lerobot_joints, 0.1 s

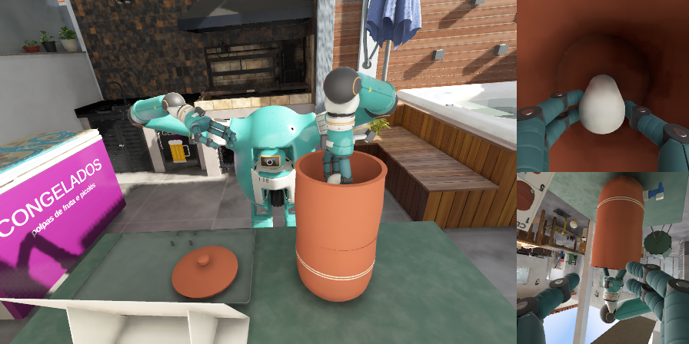R joints 106 104 -61 132 120 -35 -97, 412 -132 397, 52 74 -42, -85 51 -16, 55, tips 0 -37 145, 12 35 147, -12 35 147. L joints 122 50 -80 63 109 -107 -131, 549 171 321, -1 2 -100, 99 14 -1, 42, tips 0 30 145, 12 -30 146, -12 -29 146. Torso joints 465. Base. Camera 1105 41 639, -89 -10 -44, -7 99 -8
{"right_j1.pos": 106.3, "right_j2.pos": 104.0, "right_j3.pos": -60.9, "right_j4.pos": 131.7, "right_j5.pos": 120.4, "right_j6.pos": -35.2, "right_j7.pos": -96.9, "right_grip.pos": 44, "right_thumb_x.pos": 0.0, "right_thumb_y.pos": -36.7, "right_thumb_z.pos": 145.2, "right_index_x.pos": 11.5, "right_index_y.pos": 35.4, "right_index_z.pos": 146.7, "right_middle_x.pos": -11.5, "right_middle_y.pos": 35.4, "right_middle_z.pos": 146.6, "left_j1.pos": 122.5, "left_j2.pos": 50.4, "left_j3.pos": -79.5, "left_j4.pos": 62.6, "left_j5.pos": 109.5, "left_j6.pos": -107.3, "left_j7.pos": -131.0, "left_grip.pos": 34, "left_thumb_x.pos": 0.0, "left_thumb_y.pos": 30.0, "left_thumb_z.pos": 144.9, "left_index_x.pos": 11.5, "left_index_y.pos": -29.6, "left_index_z.pos": 146.4, "left_middle_x.pos": -11.5, "left_middle_y.pos": -29.2, "left_middle_z.pos": 146.4, "t1.pos": 464.5, "forward.pos": 0.0, "left.pos": 0.0, "turn_left.pos": 0.0}

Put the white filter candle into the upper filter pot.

{"right_j1.pos": 106.5, "right_j2.pos": 104.1, "right_j3.pos": -60.8, "right_j4.pos": 131.7, "right_j5.pos": 120.3, "right_j6.pos": -35.3, "right_j7.pos": -96.7, "right_grip.pos": 44, "right_thumb_x.pos": 0.0, "right_thumb_y.pos": -37.1, "right_thumb_z.pos": 145.3, "right_index_x.pos": 11.5, "right_index_y.pos": 35.5, "right_index_z.pos": 146.7, "right_middle_x.pos": -11.5, "right_middle_y.pos": 35.6, "right_middle_z.pos": 146.6, "left_j1.pos": 122.2, "left_j2.pos": 50.8, "left_j3.pos": -78.0, "left_j4.pos": 63.5, "left_j5.pos": 108.4, "left_j6.pos": -107.9, "left_j7.pos": -152.8, "left_grip.pos": 22, "left_thumb_x.pos": 0.0, "left_thumb_y.pos": 6.2, "left_thumb_z.pos": 136.4, "left_index_x.pos": 11.5, "left_index_y.pos": -10.7, "left_index_z.pos": 141.4, "left_middle_x.pos": -11.5, "left_middle_y.pos": -10.3, "left_middle_z.pos": 141.4, "t1.pos": 463.9, "forward.pos": -0.1, "left.pos": -0.1, "turn_left.pos": 0.0}
